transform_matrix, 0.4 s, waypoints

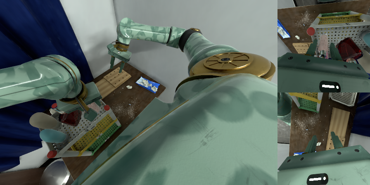R 472 -272 318, 11 43 -90, 89 35 28, 47. L 335 -42 355, 15 -6 -99, 29 96 -1, 42. Base. Head -47 57. Camera 86 -52 703, 37 -40 -84, -74 -68 0
right matrix: -0.437 0.893 0.110 0.472 0.832 0.355 0.427 -0.272 0.342 0.278 -0.898 0.318; gripper: 0.047
left matrix: -0.944 0.292 0.155 0.335 0.287 0.956 -0.055 -0.042 -0.164 -0.008 -0.986 0.355; gripper: 0.042
base: 0.000 0.000 0.000
head: -0.828 0.990

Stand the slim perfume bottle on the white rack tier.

right matrix: -0.437 0.893 0.110 0.472 0.832 0.355 0.427 -0.272 0.342 0.277 -0.898 0.318
left matrix: -0.944 0.292 0.156 0.332 0.287 0.956 -0.056 -0.039 -0.165 -0.008 -0.986 0.412
